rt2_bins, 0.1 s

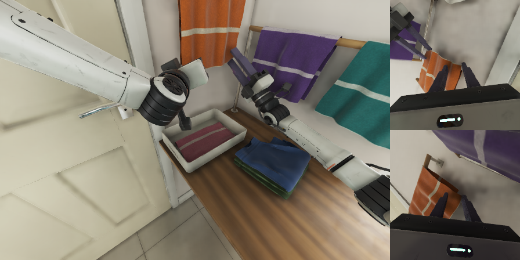R 729 -139 304, 70 51 50, 58 1 -82, 44. L 614 19 306, 98 -13 -14, 6 90 -43, 44. Base. Head 0 42. Camera 154 0 467, 74 0 -67, 0 -100 0

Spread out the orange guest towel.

0 129 128 128 128 128 128 167 128 128 128 128 128 128 167 128 128 128 128 128
